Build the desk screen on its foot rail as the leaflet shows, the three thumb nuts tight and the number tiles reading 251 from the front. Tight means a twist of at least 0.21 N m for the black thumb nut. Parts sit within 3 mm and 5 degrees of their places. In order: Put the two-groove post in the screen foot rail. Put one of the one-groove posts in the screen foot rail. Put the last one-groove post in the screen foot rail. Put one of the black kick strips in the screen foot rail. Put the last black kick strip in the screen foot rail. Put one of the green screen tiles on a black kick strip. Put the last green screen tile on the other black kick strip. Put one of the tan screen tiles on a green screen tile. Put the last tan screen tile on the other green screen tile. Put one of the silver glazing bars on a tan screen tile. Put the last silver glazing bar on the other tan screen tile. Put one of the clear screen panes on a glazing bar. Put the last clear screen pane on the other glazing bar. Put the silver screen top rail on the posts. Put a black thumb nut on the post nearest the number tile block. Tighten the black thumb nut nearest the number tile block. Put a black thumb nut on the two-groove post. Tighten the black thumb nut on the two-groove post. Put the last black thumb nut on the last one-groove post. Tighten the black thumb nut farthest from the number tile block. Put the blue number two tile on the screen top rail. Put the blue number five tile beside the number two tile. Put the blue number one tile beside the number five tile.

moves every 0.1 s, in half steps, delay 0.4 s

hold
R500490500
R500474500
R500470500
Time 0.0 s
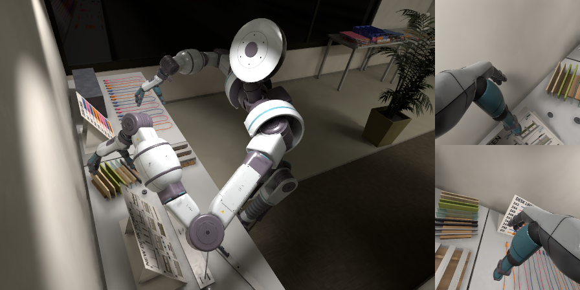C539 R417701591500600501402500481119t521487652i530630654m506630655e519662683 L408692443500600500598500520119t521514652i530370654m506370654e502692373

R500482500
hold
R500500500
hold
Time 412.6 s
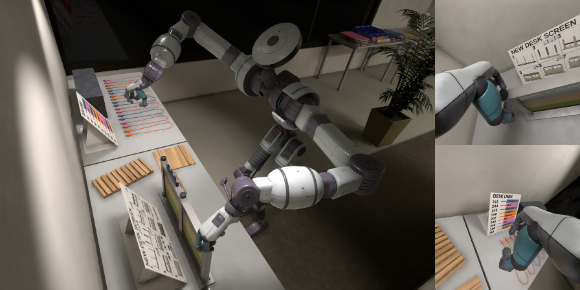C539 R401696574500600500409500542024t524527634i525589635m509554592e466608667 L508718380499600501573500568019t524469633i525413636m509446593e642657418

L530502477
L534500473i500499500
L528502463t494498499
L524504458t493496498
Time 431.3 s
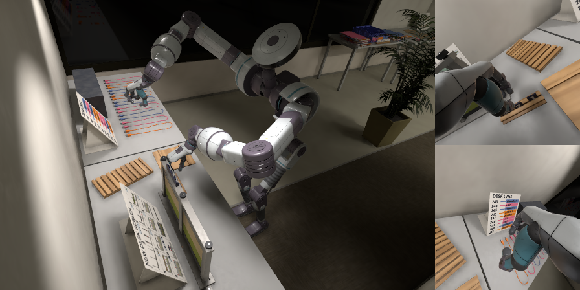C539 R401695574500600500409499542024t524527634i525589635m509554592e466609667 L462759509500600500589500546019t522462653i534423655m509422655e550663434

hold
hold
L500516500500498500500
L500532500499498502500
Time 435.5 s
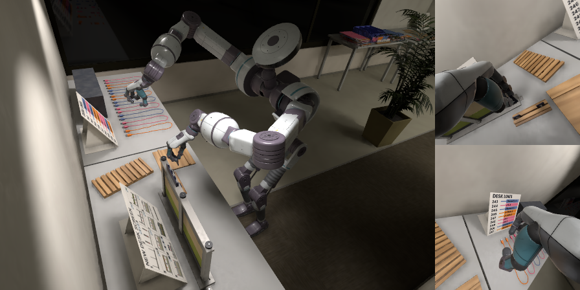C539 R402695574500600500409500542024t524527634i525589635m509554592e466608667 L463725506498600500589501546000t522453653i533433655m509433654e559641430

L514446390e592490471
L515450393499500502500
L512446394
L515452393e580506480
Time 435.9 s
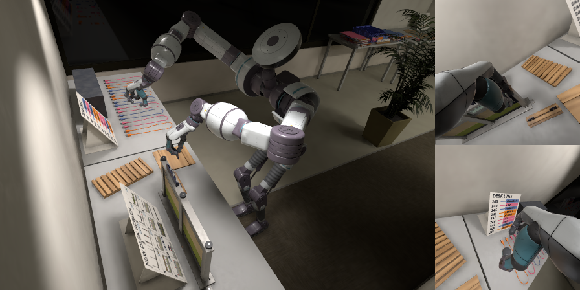C539 R402695575499600500409499542024t524527634i525589635m509554592e466609667 L465707491498600500589502547000t522453653i533433655m509433654e576636424

L515456388499498502500e575504485
L514466390e567508487
L510480415499500502500e549508492
L506494449
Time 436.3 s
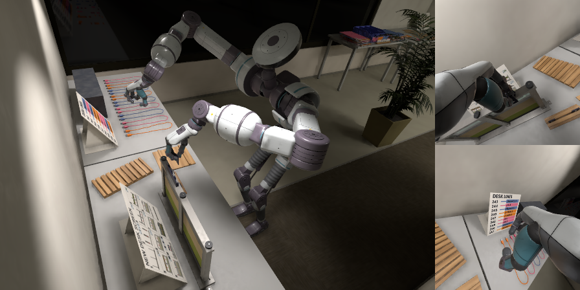C539 R402695575499600500409499542024t524527634i525589635m509554592e466609667 L468697470497600499589503546000t522453653i533433655m509433654e593636420

L501504480
L500506496
L499504502
hold
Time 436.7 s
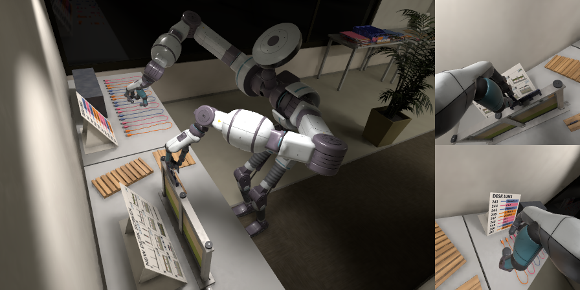C539 R402695574499600500409499542024t524527634i525589635m509554592e466609667 L471691451496600499588504547000t522453653i533433655m509433654e603638418

hold
hold
L496522503
L494540503
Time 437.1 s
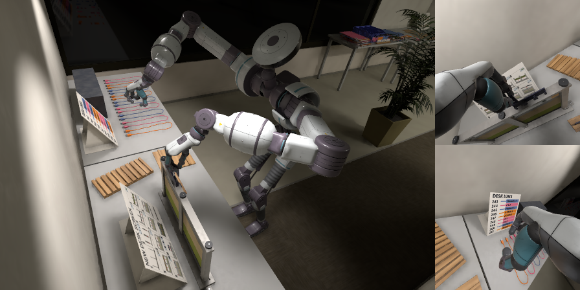C539 R401695575500600500409499542024t524527634i525589635m509554592e466609667 L471692449496600499588504547000t522453653i533433655m509433654e604638418

L495546504502502501500
L497530501
L495516497
L491508495
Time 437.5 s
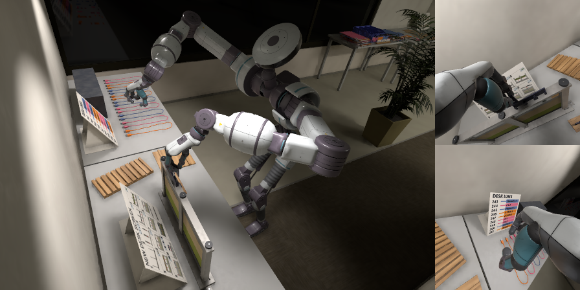C539 R402695574499600500409499542024t524527634i525589635m509554592e466609667 L471694449496600499588504547000t522453653i533433655m509433654e603640417

L493512496
L496518498e497498501
L500516500e500498500
hold
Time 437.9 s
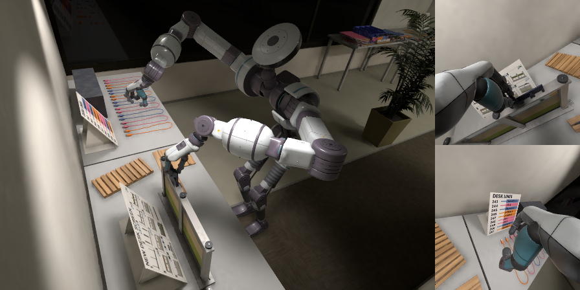C539 R402695574499600500409499542024t524527634i525589635m509554592e466609667 L470700449496600500589504546000t522453653i533433655m509433654e602642417

hold
hold
hold
L502508501
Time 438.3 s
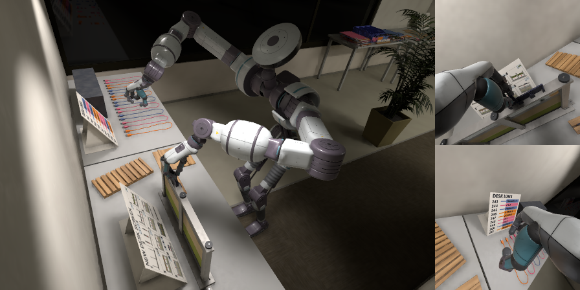C539 R402695574500600500409499542024t524527634i525589635m509554592e466608667 L469702449496600500589504546000t522453653i533433655m509433654e602642417

L504516502
L504520502
L502514501
L500508500
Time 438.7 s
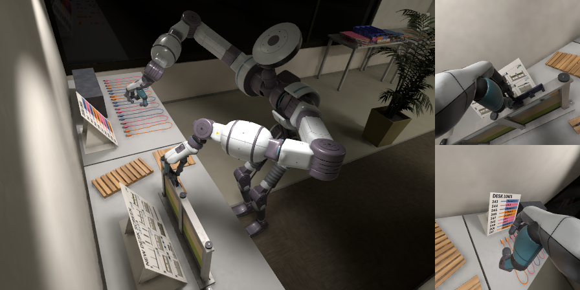C539 R402695574499600500409499542024t524527634i525589635m509554592e466608667 L469702449495600500589504546000t522453653i533433655m509433654e602642417

hold
hold
hold
Lt501494498i499504498m500503499
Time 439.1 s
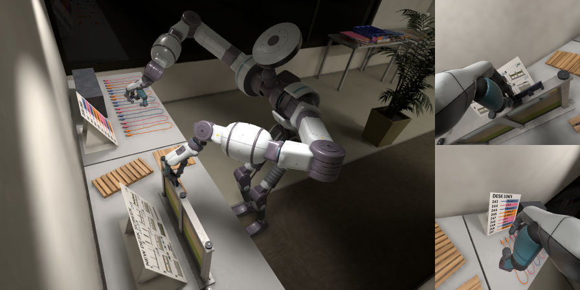C539 R402695574499600500409499542024t524527634i525589635m509554592e466608667 L469706449495600499589504546000t522453653i533433655m509433654e602643417

Lt499500500i500501500m500501500
Lt500501500i500499500m500499500
hold
Lt500500499i500499500m500499500
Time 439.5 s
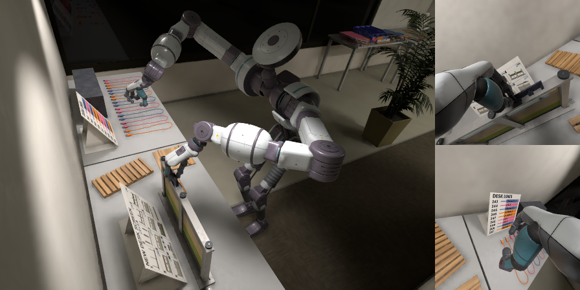C539 R402695574499600500409499542024t524527634i525589635m509554592e466608667 L469706449495600500589504546000t522453653i533433655m509433654e602643417

Lt500501500i500499500m500498500
Lt500505500i500494500m500494500
Lt500508500i500491499m500492499
Lt500506500m500493500
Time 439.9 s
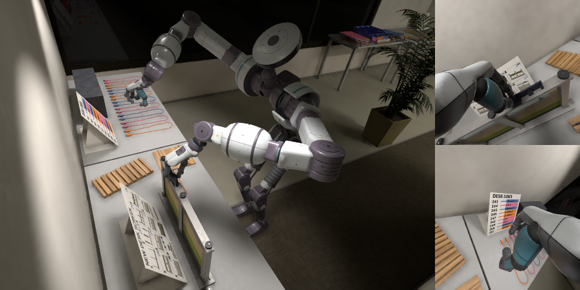C539 R402695574499600500409499542024t524527634i525589635m509554592e466608667 L469706449495600500589504546003t521455653i534432655m509432654e602643417

Lt500502500i500496500
hold
hold
hold
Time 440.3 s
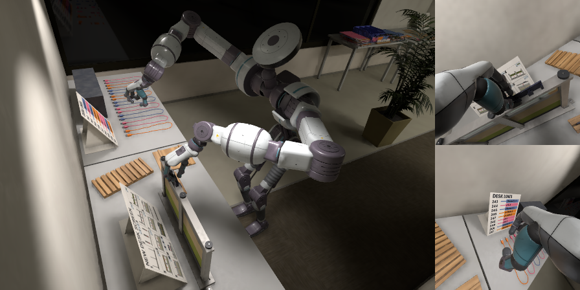C539 R402695574499600500409499542024t524527634i525589635m509554592e466608667 L469706449495600500589504546015t521461653i533425654m509425654e602643417

hold
L502464510
L501432523
L501438559498500499500e477462510
L501480590499500497500e458468512
L499516607500500496500e442482513
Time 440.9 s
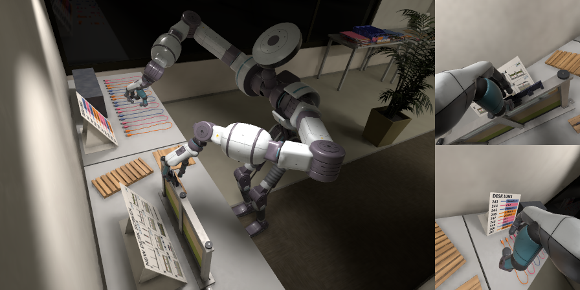C539 R402695574499600500409499542024t524527634i525589635m509554592e466609667 L469706449496600500589504546018t521461653i534423655m509423654e602643417

L497532606e435494513
L499548603e431496516
L499552598501500498500
L501560595
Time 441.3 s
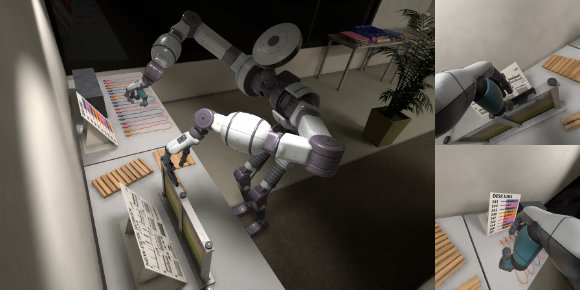C539 R402695575499600500409499542024t524527634i525589635m509554592e466609667 L470697462496600499589504546018t521461653i534423655m509423654e595637419

L499566589502500496500
L500580570e434522518
L498592546e446532513
L500602522e466548505
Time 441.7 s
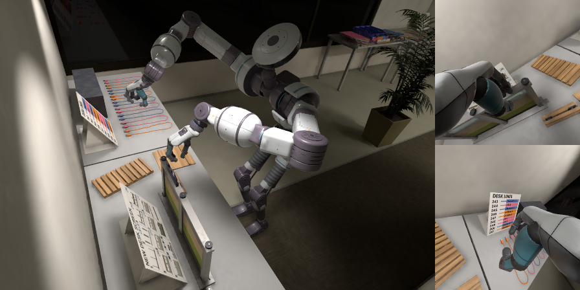C539 R402695574500600500409499542024t524527634i525589635m509554592e466609667 L469706483498600500589502546018t521461653i534423655m509423654e581638422

L501610507e474558502
L498608499e479560502
L498610499e480564503
L499616502e480568503
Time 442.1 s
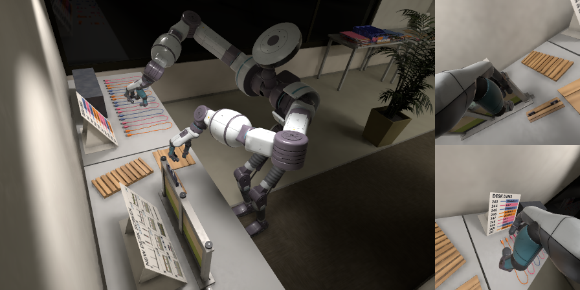C539 R401695575499600500409499542024t524527634i525589635m509554592e466609667 L469722496499600500589501546018t521461653i534423655m509423654e569645425

L497604501e484560505
L500582500e486546506
L502550501
L500522500
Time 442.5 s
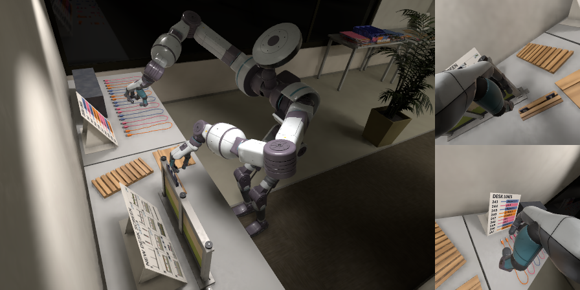C539 R402695574500600500409499542024t524527634i525589635m509554592e467609667 L469745496500600500589500546018t521461653i533423655m509423654e565657425

L500510500
hold
hold
hold
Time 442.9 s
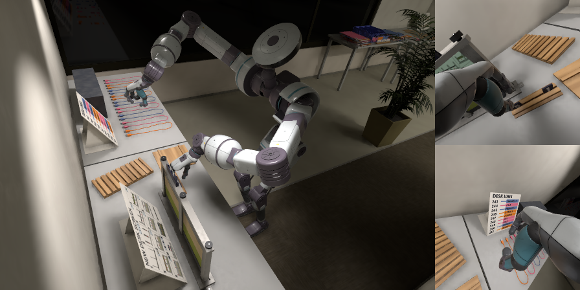C539 R402695574500600500409499542024t524527634i525589635m509554592e466609667 L469759496499600500589500546018t521461653i534423655m509423654e563664426

L503520499502498501500
L505540498
L505550498e496528503
L502542501e494520503
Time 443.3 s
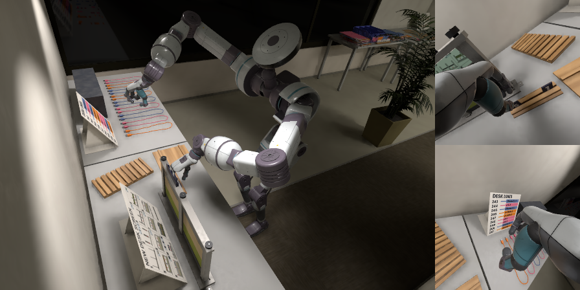C539 R402695574499600500409499542024t524527634i525589635m509554592e466609667 L469760496499600500589501546018t521461653i533423655m509423654e563664426

L499532502e494516503
L500524500e496514503
L500512500
hold
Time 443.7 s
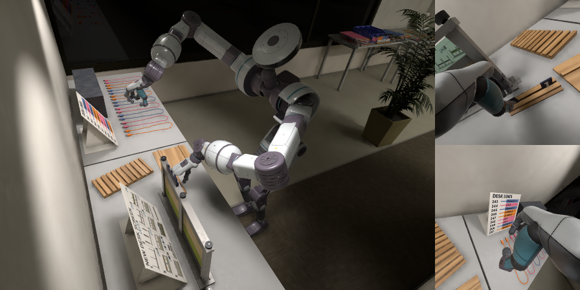C539 R402695574499600500409499542024t524527634i525589635m509554592e466609667 L469768496499600501588501547018t521461653i534423655m509423654e563669427

hold
hold
Lt500497500i500504500m500503500
Lt500496500i500505500m500505500
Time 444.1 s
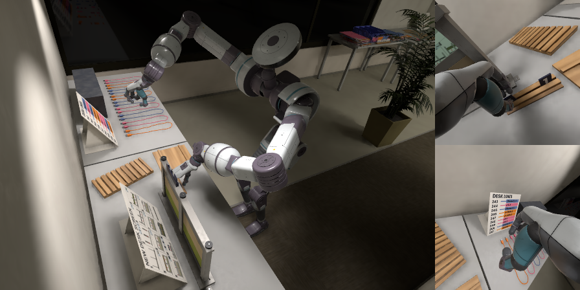C539 R402695574499600500409499542024t524527634i525589635m509554592e466609667 L469771496499600501588501547018t521461653i533423655m509423654e562671427

Li500506500m500505500
Lt500496500i500506500m500505500
Li500506500m500505500
Lt500497500i500506500m500505500
Lt500497500i500505500m500505500
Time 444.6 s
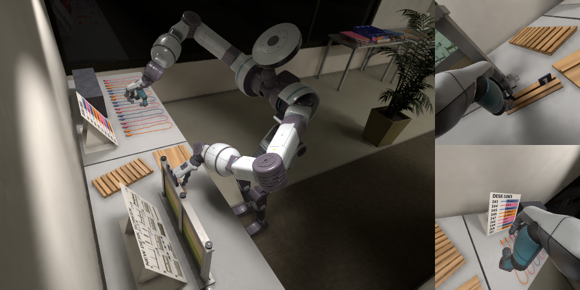C539 R402695574499600500409499542024t524527634i525589635m509554592e466609667 L469771496499600501588501547010t522458653i534427655m509427654e562671427

Lt500501500i500502499m500501500
Lt500495498i499503498m500501498
Lt501489496i499505497m499503497
Lt501486495i498506497m499505497
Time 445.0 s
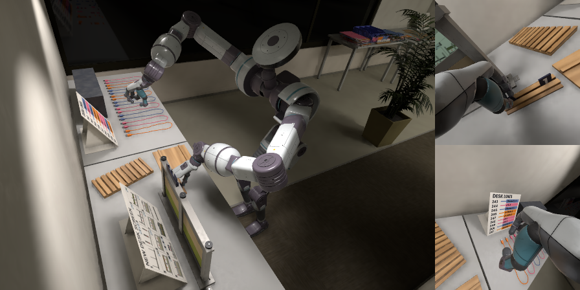C539 R402695574499600500409499542024t524527634i525589635m509554592e466609667 L469771496499600501588501547002t522455653i534434655m509432655e562671427

Lt501488496
hold
Li499507498
Lt502489497
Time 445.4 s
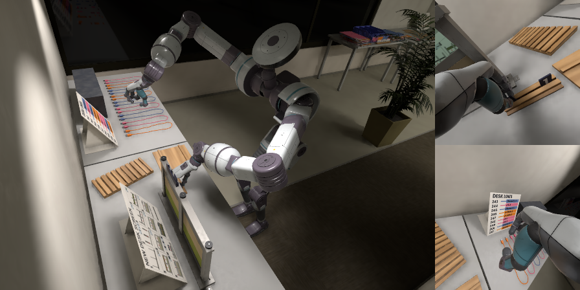C539 R402695574499600500409499542024t524527634i525589635m509554592e466609667 L469771496499600501588501547000t521453652i534434654m509433653e562671427

hold
hold
L500494500
L500486500
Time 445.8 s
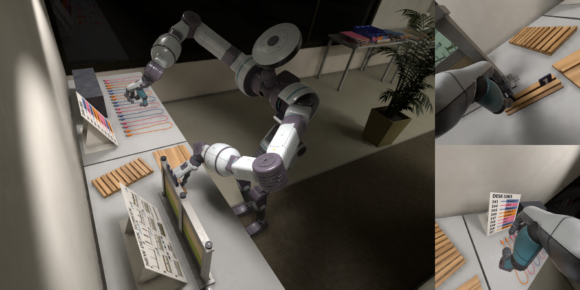C539 R402695574499600500409499542024t524527634i525589635m509554592e466609667 L469771496499600501588501547000t521453652i534434654m509433653e562671427

L501480498
L501472498
L501440498e510462494
L501406498e516440490
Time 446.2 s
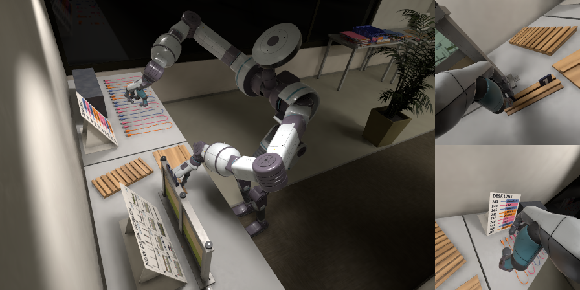C539 R402695574499600500409499542024t524527634i525589635m509554592e466609667 L469770496499600501588501547000t521453652i534434655m509433653e562670427

L501384498e517428493
L503382499e519430494
L501382498e521432495
L501382498e521432498
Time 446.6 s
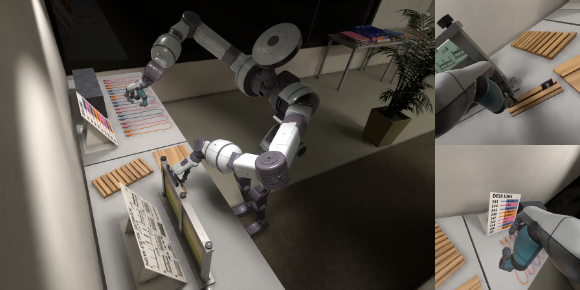C539 R402695574500600500409499542024t524527634i525589635m509554592e466609667 L469762496498600501588501547000t521453652i534434654m509433654e564667426

L501382498e524436497
L499382493e523440499
L499396472e536450496
L494404447498500499500e551458488
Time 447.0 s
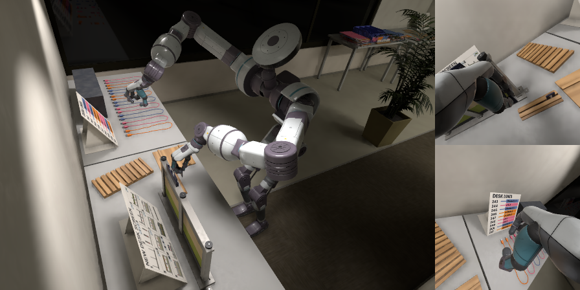C539 R402695575500600500409500542024t524527634i525589635m509554592e466609667 L470735495498600501588501547000t521453652i534434654m509433654e569650424

L494418425e562468485
L491422412499500502500e566474485
L491424408
L491428408499500502500
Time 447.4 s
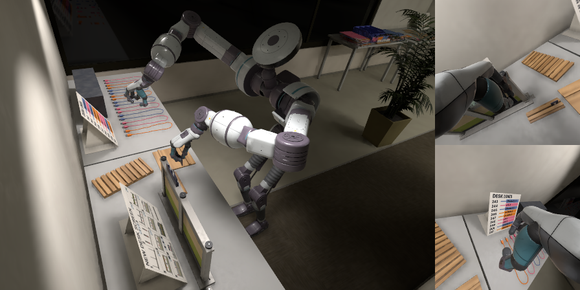C539 R402695575500600500409500542024t524527634i525589635m509554592e466608667 L469714491498600501588501547000t521453652i534434654m509433654e576639423

L491434405499500502500
L489442409498500504500e544494493
L492468433e531494496
L496494464e513504497
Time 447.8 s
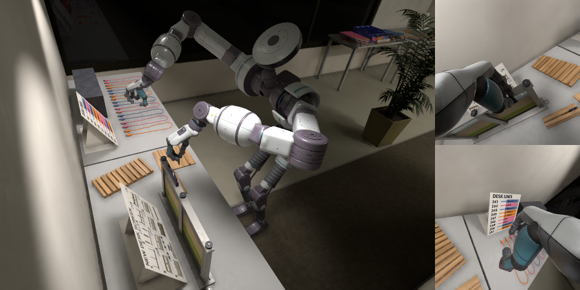C539 R402695574499600500409499542024t524527634i525589635m509554592e466608667 L468698473497600500588502547000t521453652i534434654m509433654e589636420

L499508488e503504499
L499510497e501506498
hold
hold
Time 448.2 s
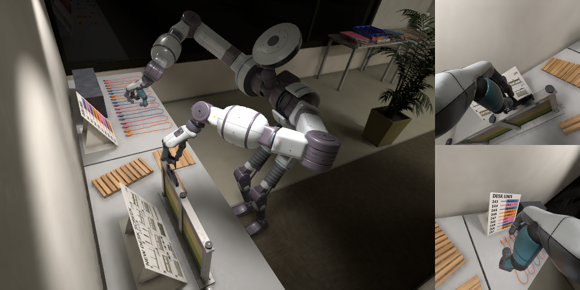C539 R402695574499600500409499542024t524527634i525589635m509554592e466609667 L467691459496600500588504547000t521453652i534434654m509433654e596635419

hold
L495522504499500502500
L492542507501500503500
L493548505
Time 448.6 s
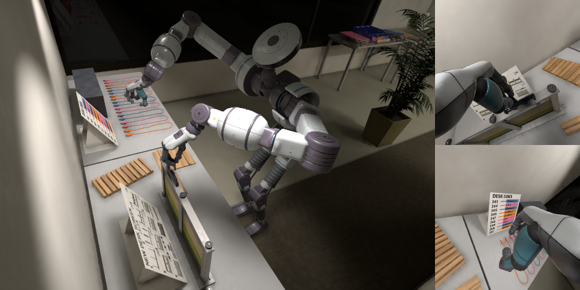C539 R402695574499600500409499542024t524527634i525589635m509554592e466609667 L466692458496600499588504547000t521453652i534434654m509433654e596636419

L496532500
L495516497e495498502
L491506495e495496502
L492508498e496502500
L497520501e499510497
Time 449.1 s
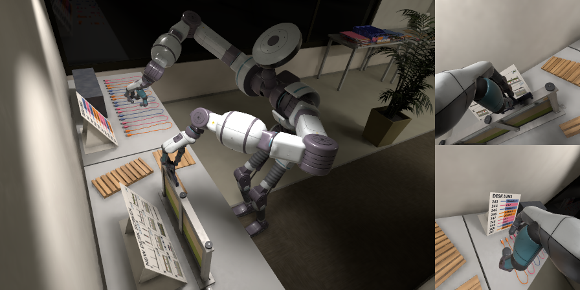C539 R401695574499600500409499542024t524527634i525589635m509554592e466609667 L465699459495600500588505547000t521453652i534434654m509433654e594640419

L500516500e498506499
Le497502501
hold
hold
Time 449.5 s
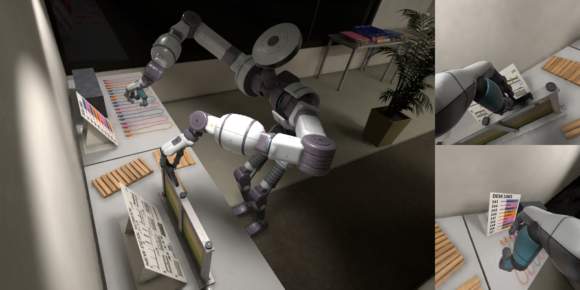C539 R402695575499600500409499542024t524527634i525589635m509554592e467609667 L464702459495600500588505547000t521453652i534434654m509433654e593640419

hold
hold
L502508501499500506500
L504512502501500512500
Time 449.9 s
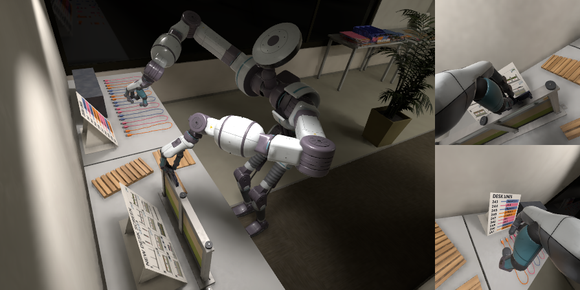C539 R402695574500600500409499542024t524527634i525589635m509554592e466609667 L464703459495600500588505547000t521453652i534434655m509433654e593640419

L505514503
L504512502i498507497m500504499
hold
hold
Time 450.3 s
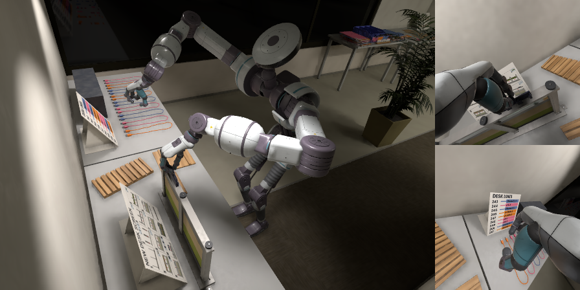C539 R402695574500600500409499542024t524527634i525589635m509554592e466609667 L464704459492600499588507547000t521453652i534434655m509433653e595641418

hold
hold
Lt501491497i499506498m500503499
Lt500497499i500502499m500501499
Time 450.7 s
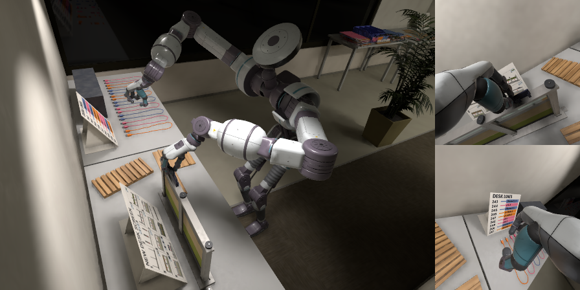C539 R402695574499600500409499542024t524527634i525589635m509554592e466609667 L465706459490599500588509547000t521453652i534434654m509433654e596643418

Lt500501500i500499500m500499500
hold
Lt500501500m500499500
Li500499500m500499500
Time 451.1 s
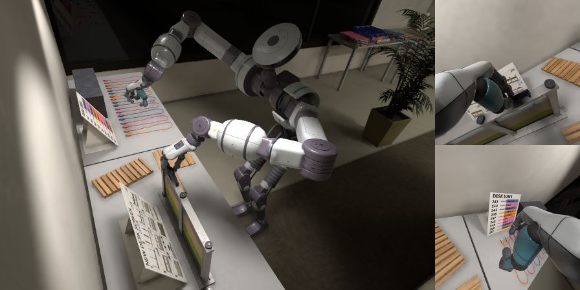C539 R402695574499600500409499542024t524527634i525589635m509554592e466609667 L465706459490599500588509547000t521453652i534434655m509433654e596643418

Lt500503500i500497500m500497500
Lt500507500i500491500m500492500
Li500491500
Lt500504501i500494500m500495501
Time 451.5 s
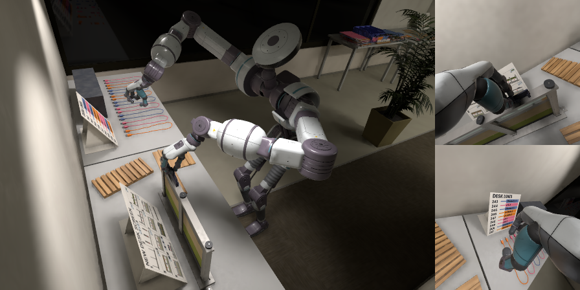C539 R402695575499600500409499542024t524527634i525589635m509554592e466609667 L464706459490599500588509547003t521456653i534433655m509432654e596643418

Lt501500501m500498501
hold
hold
hold
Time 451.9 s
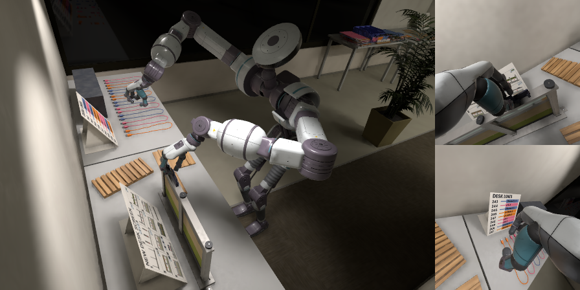C539 R402695574499600500409499542024t524527634i525589635m509554592e466609667 L464706459490599500588509547017t521462653i534424655m509424654e596643418

L497464514
L496434534e484466510
L491444570499500497500e458458516
L488488597500500496500e433470521
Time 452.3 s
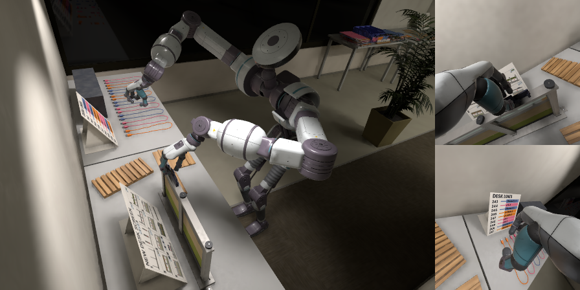C539 R402695574499600500409499542024t524527634i525589635m509554592e466609667 L464706459490599500588509547018t522461654i534423655m509423655e596643418

L484520613499500493500e416482524
L482528612e411486528
L483534611500502496500e408488534
L487538608501502494500
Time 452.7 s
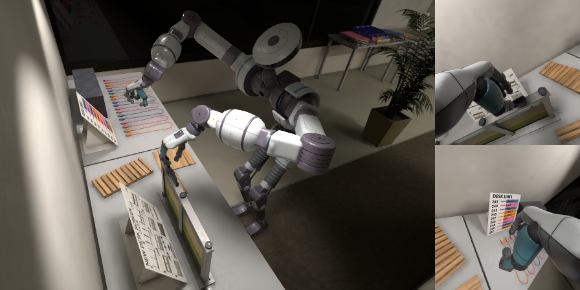C539 R402695575499600500409499542024t524527634i525589635m509554592e466609667 L463697471491600500588508547018t522461654i534423655m509423655e588637420

L487552599
L489568587502500496500e416522536
L489590569e429534529
Re499502502 L490600554501500498500e435544525
